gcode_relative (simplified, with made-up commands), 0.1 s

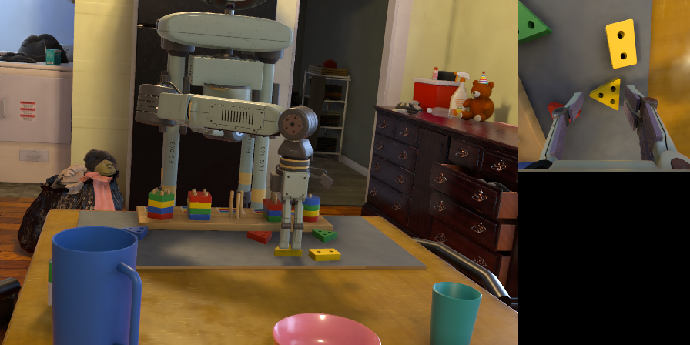R 744 86 45, 0 0 -100, 100 -7 0, 67. Base. Camera 2036 -239 451, -96 19 -20, 17 98 8

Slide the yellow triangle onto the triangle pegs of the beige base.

G91 G1 X0.0 Y0.1 Z-4.1 A0.1 B0.0 C0.2 S56.8
